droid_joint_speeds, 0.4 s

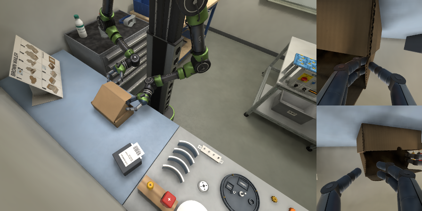R joints -81 -36 106 -77 -102 12, 329 -107 969, 94 27 -22, -29 96 -4, 34, tips 0 -26 145, 12 25 147, -12 24 147. L joints -46 -30 98 -93 -67 18, 416 112 955, 94 -32 -13, 32 95 -1, 0, tips 0 5 144, 12 -8 147, -12 -8 145. Torso joints 750. Base. Camera 731 521 1711, -49 -29 -82, -59 80 7

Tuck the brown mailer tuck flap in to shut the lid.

[1.08, -0.18, 0.88, 0.40, 1.37, -2.05, 0.53, 0.000, -0.009, 0.000, 0.000, 0.009, 0.000, 0.000, 0.011, 0.000, 0.01, 0.00, 0.00, 0.00, 0.01, 0.00, 1.00, 0.000, 0.003, 0.003, 0.000, 0.003, -0.001, 0.000, 0.000, 0.000, 0.000, 0.000, 0.000, 0.000]
